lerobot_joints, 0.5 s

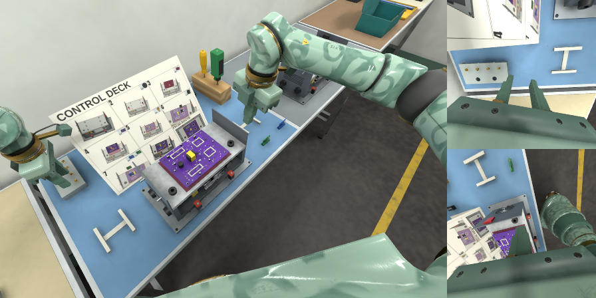R joints 74 39 -71 98 -139 113 81, 483 -179 245, 2 10 -99, -89 -45 -6, 0. L joints 48 48 -48 87 99 -113 -10, 485 345 142, 0 -2 -100, -96 -27 1, 34. Torso joints 418. Base. Camera 112 -17 646, 58 -14 -80, -24 -97 0
{"right_j1.pos": 74.3, "right_j2.pos": 39.3, "right_j3.pos": -71.4, "right_j4.pos": 97.5, "right_j5.pos": -138.6, "right_j6.pos": 112.6, "right_j7.pos": 80.9, "right_grip.pos": 0, "left_j1.pos": 48.2, "left_j2.pos": 47.6, "left_j3.pos": -48.0, "left_j4.pos": 86.6, "left_j5.pos": 98.9, "left_j6.pos": -112.8, "left_j7.pos": -9.9, "left_grip.pos": 31, "t1.pos": 417.9, "forward.pos": 0.0, "left.pos": 0.0, "turn_left.pos": 0.0}

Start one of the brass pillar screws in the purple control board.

{"right_j1.pos": 74.3, "right_j2.pos": 39.3, "right_j3.pos": -71.4, "right_j4.pos": 97.6, "right_j5.pos": -138.6, "right_j6.pos": 112.6, "right_j7.pos": 80.9, "right_grip.pos": 0, "left_j1.pos": 51.9, "left_j2.pos": 36.2, "left_j3.pos": -46.6, "left_j4.pos": 56.5, "left_j5.pos": 86.5, "left_j6.pos": -100.7, "left_j7.pos": -18.3, "left_grip.pos": 31, "t1.pos": 417.9, "forward.pos": 0.0, "left.pos": 0.0, "turn_left.pos": 0.0}
